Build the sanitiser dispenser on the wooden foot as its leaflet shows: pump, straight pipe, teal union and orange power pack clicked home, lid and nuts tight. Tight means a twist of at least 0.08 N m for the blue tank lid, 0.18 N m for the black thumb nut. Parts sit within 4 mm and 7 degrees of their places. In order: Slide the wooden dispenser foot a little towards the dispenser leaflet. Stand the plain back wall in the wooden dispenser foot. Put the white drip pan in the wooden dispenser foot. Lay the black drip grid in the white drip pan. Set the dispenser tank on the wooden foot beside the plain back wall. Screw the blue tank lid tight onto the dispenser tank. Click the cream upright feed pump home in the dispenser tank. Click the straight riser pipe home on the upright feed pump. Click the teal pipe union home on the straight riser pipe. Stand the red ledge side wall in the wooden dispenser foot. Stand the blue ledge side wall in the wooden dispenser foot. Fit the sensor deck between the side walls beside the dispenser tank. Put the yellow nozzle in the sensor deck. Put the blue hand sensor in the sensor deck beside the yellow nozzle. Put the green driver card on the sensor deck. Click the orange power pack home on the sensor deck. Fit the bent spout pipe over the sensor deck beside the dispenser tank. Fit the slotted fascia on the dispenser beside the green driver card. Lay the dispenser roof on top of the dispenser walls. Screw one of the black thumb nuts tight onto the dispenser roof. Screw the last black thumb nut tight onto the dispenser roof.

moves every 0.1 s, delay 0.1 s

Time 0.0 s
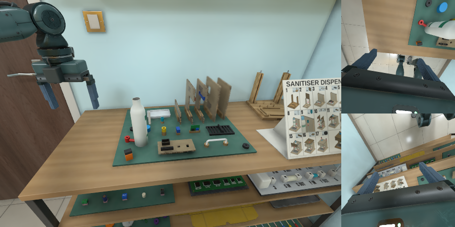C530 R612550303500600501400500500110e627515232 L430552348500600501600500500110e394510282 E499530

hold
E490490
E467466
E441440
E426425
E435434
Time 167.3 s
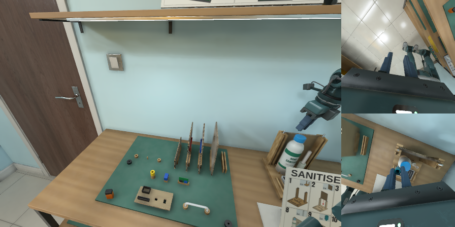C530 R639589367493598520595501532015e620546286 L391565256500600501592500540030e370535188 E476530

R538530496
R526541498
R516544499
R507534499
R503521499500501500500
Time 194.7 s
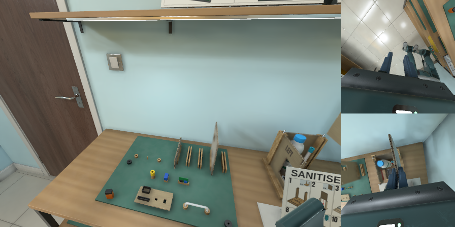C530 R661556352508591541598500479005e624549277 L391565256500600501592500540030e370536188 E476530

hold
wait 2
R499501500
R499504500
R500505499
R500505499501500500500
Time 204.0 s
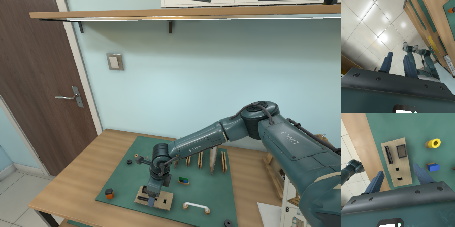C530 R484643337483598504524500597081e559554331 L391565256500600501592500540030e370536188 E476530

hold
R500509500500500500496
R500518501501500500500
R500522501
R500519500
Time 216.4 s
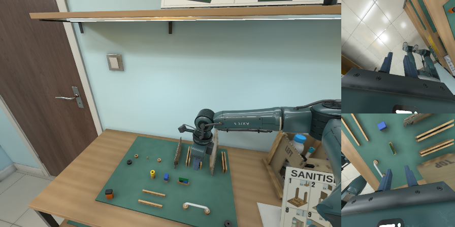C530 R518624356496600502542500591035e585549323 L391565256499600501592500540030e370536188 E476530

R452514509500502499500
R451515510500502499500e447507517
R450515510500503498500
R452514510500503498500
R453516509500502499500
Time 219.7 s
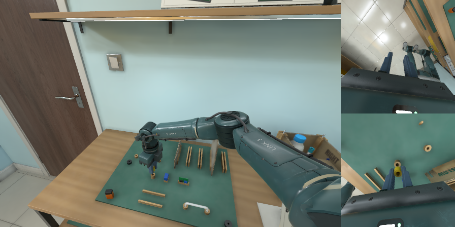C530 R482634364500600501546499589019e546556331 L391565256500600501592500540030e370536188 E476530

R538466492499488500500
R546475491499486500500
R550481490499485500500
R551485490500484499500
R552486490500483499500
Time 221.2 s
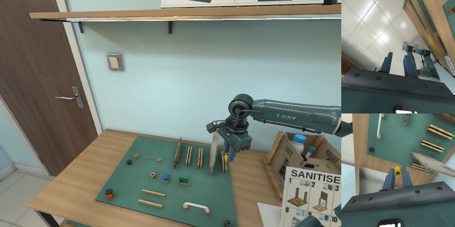C530 R562604348500600501461499592019e615545295 L391565256500600501592500540030e370536188 E476530

R551486492500485500500
R551487493500486500500
R553488495500486499500
R553490496500487499500
R552491498500489500500e506508477
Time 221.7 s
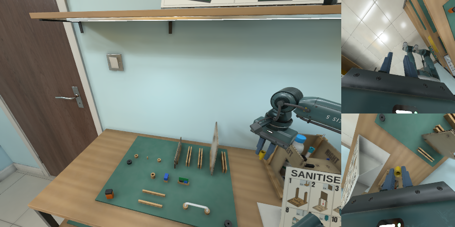C530 R590598344500600502439499579019e624548276 L391565256500600501592500540030e370536188 E476530

R552492499500490500500e504508483
R553493501500492499500e503506486
R554494503500493499500
R553496504500494499500
R552498506500496499500
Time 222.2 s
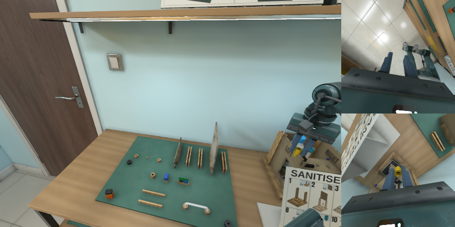C530 R616594344500600502429499570019e625551269 L391565256500600501592500540030e370536188 E476530

R552502508500497499500
R550508509
R540524508
R528535506500499499500e497501508
R515532504e498503506
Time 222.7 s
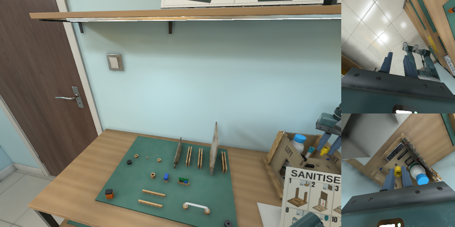C530 R641601347500600501426499567019e624549274 L391565256500600501592500540030e370536188 E476530

R505521502
R500511501
R500506500
R500503500
hold
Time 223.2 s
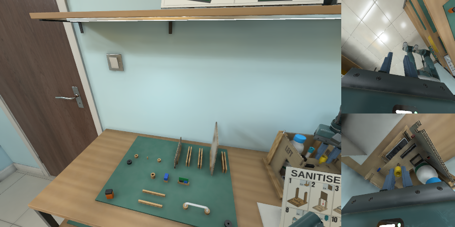C530 R644610348501600501426500567019e624550275 L391565256500600501592500540030e370536188 E476530

hold
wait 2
R499502500
R499504500501500501500
R499505500
R499505500500500501500
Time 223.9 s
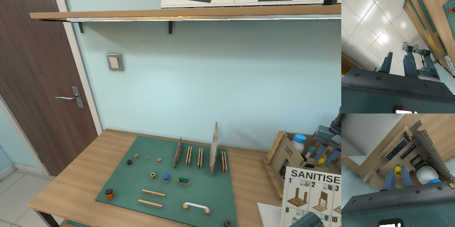C530 R643611348500600502426498567019e624550274 L391565256500600501592500540030e370536188 E476530

R499505500
R499505501
R500505500
R500506500
R500506500
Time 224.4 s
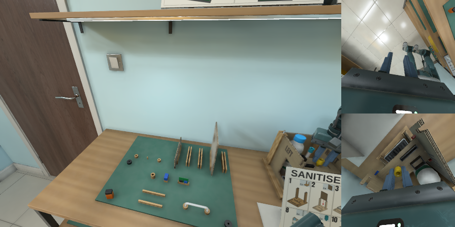C530 R643614348499600502426498567019e624550275 L391565256500600501592500540030e370536188 E476530

R500505500
R500505500
R500505500
R500505500
R500505500
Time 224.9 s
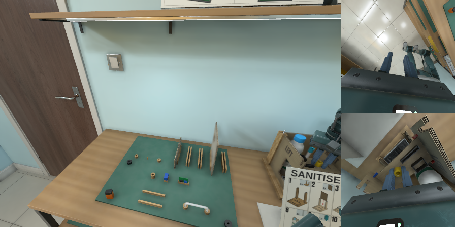C530 R643617348499600502426498567019e624549275 L391565256500600501592500540030e370536188 E476530

R500500500
hold
hold
hold
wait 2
R500500500500500500510
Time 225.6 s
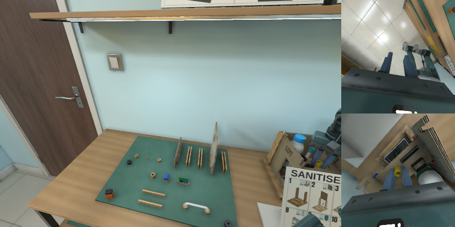C530 R643617348499600502426498567019e624549275 L391565256500600501592500540030e370536188 E476530

hold
hold
hold
hold
R500491500
R500478500
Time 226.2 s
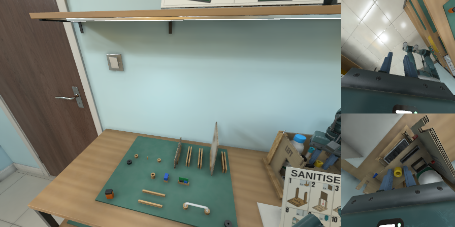C530 R643616348499600502426498567029e624549275 L391565256500600501592500540030e370536188 E476530

R495465499
R488455497500500500511
R474461494500501500500
R460475491500502500500e503503487
R450489491500503500500e502505489
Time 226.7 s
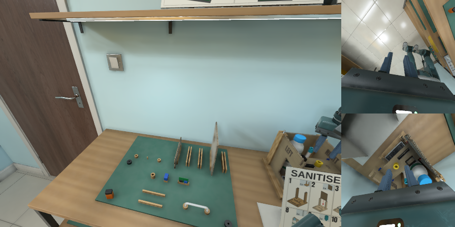C530 R635598346500600502426498568040e625549270 L391565256499600501592500540030e370536188 E476530

R447498492499503500500e501504493
R445504493499504501500e500501499
R445508494500506501500e499501504
R445510497500508501500
R445512499499509501500
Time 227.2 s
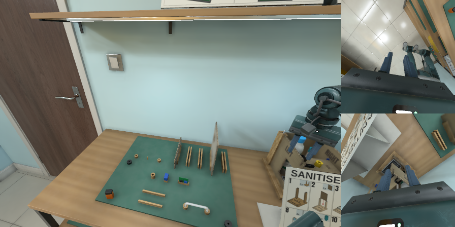C530 R606598343500600503432498574040e625550270 L391565256500600501592500540030e370536188 E476530

R445514501499509501500
R447515503500510500500
R449516504500512500500
R449517506500513501500
R449518508500513501500
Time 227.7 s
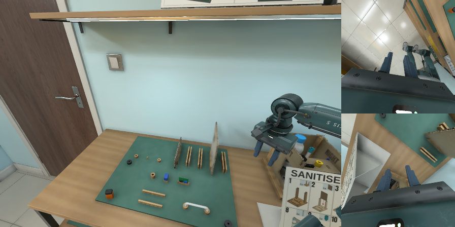C530 R578606344500600502448499585040e621547285 L391565256499600501592500540030e370536188 E476530

R449520508500514500500
R451519509500514500500
R451519510500514501500e473498540
R450520510500514501500e469499539
R451520509500514500500e466500538
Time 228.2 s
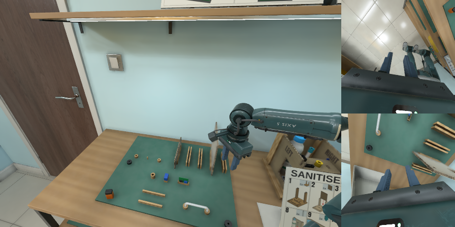C530 R550617350500600501471499596040e607546307 L391566256499600501592500540030e370536188 E476530

R450520509500514500500e461503535
R450519510501514500500e459505532
R450520509500514500500e457506529
R450519509500514500500e455510525
R450519509501514501500e455511521
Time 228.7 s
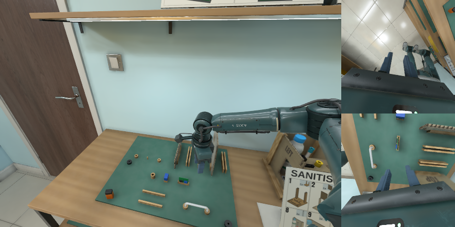C530 R523627355501600500497500600040e584549324 L391565256499600501592500540030e370536188 E476530

R450520510501514501500
R453521510500514500500
R454522509500513500500
R466521506501509500500
R484517503501504501500
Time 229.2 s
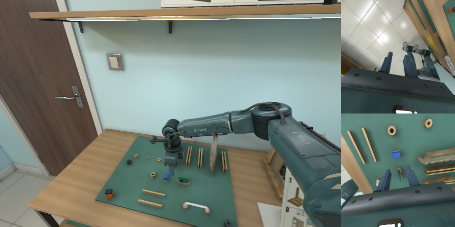C530 R497638360501600500522500598040e559557331 L391565256499600501592500540030e370536188 E476530

R496511502
R500507501
R500504500500500500500
hold
hold
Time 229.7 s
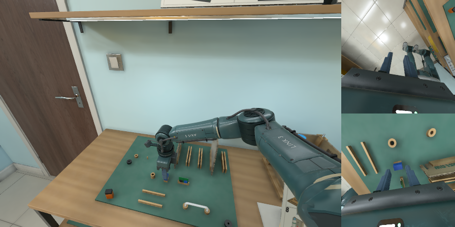C530 R495643360500600500524500597040e557559331 L391565256500600501592500540030e370536188 E476530

hold
hold
R500508500500500500496
R500515500
R500518500
R500516500
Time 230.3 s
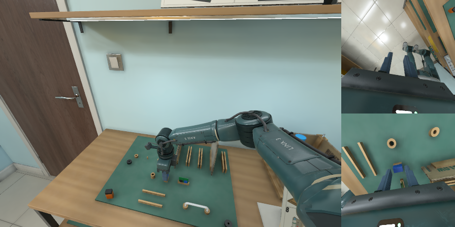C530 R495648360500600500524500597036e556562330 L391565256500600501592500540030e370536188 E476530

R500509500
R500503500
hold
R500500500501500500484
hold
hold
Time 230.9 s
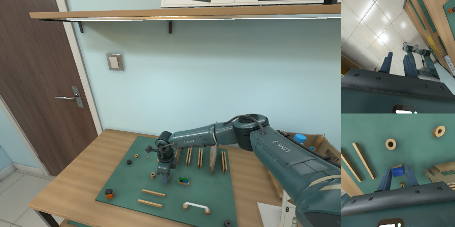C530 R495651360500600501524499597028e555563330 L391565256500600501592500540030e370536188 E476530

hold
hold
hold
R501488500
R503475499
R512465497
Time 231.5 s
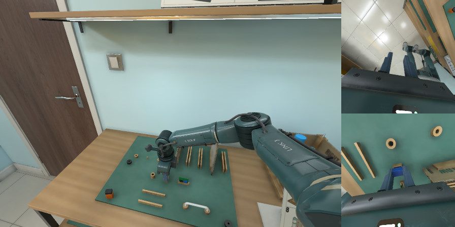C530 R496645360500600501524499597025e558560330 L391565256500600501592500540030e370536188 E476530

R522461494499500500500
R534466490
R542473488
R546477487
R546478487e545484482
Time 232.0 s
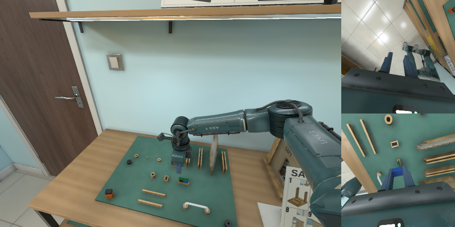C530 R516627354500600501524499597025e579550326 L391565256500600501592500540030e370536188 E476530

R546478487
R545478487500499500500
R546478487
R545479488
R546479489499500499500
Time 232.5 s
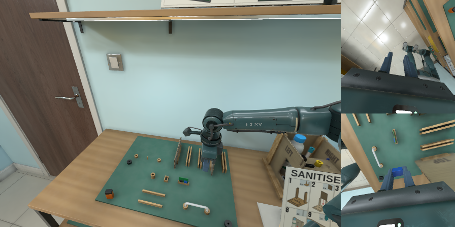C530 R539617348499600502523498597025e603545311 L391565256500600501592500540030e370536188 E476530

R547480490
R548481491
R547482492500499500500
R549482493
R550483495
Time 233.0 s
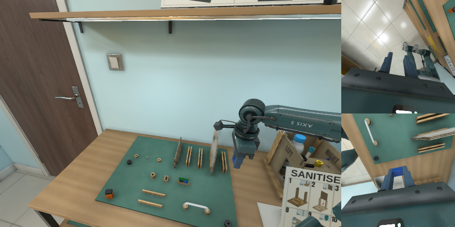C530 R565606343500600502523499597025e619546290 L391565256500600501592500540030e370536188 E476530

R549485497499500499500
R550485498
R550487499e509506472
R551488501e507507476
R551489502500499500500e505507480
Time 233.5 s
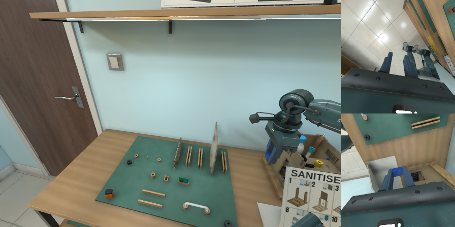C530 R592599341500600501523499597025e624549274 L391565256500600501592500540030e370536188 E476530

R551489503e503505486
R550491504
R551491505
R552491505
R552492505
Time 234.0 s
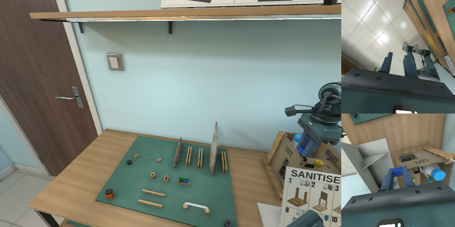C530 R623593343499600501522499598025e625550269 L391565256500600501592500540030e370536188 E476530

R551494504500499499500e499499505
R551498505e498500508
R549509505e498498511
R543521505e497497510
R533534504e497500509
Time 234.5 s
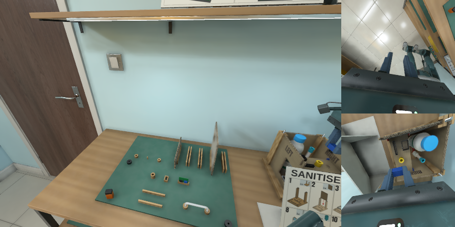C530 R648598345500600500521500598025e625549273 L391565256500600501592500540030e370536188 E476530

R521540503
R510533502
R503521501
R500511500
R500506500
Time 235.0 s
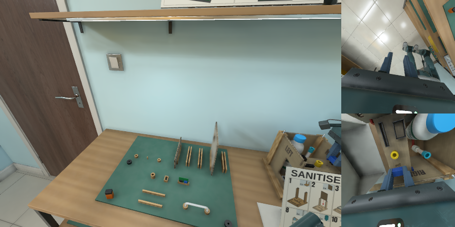C530 R652610345500600501521499598025e624549276 L391565256500600501592500540030e370536188 E476530

R500504501
hold
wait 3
R499501500
R499503500
R499504499501499500500
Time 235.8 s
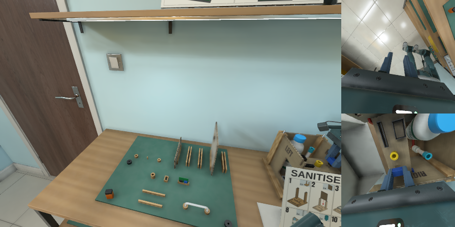C530 R652612346500600501521499598025e624549276 L391565256500600501592500540030e370536188 E476530

R499505500
R500505500
R500505500
R500505500
R500505500
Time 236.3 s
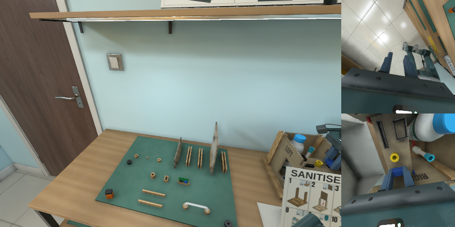C530 R652614346500600502520498598025e624549276 L391565256500600501592500540030e370536188 E476530

R500504500
R500504500
R500505500
R500505500
R500500500
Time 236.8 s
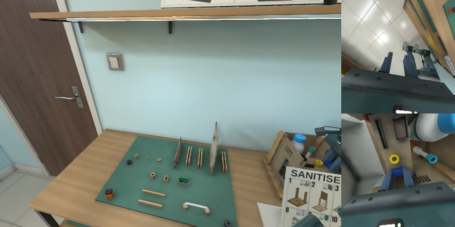C530 R652617346500600502520498598025e624549276 L391565256500600501592500540030e370536188 E476530

hold
hold
hold
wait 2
R500500500500500500510
hold
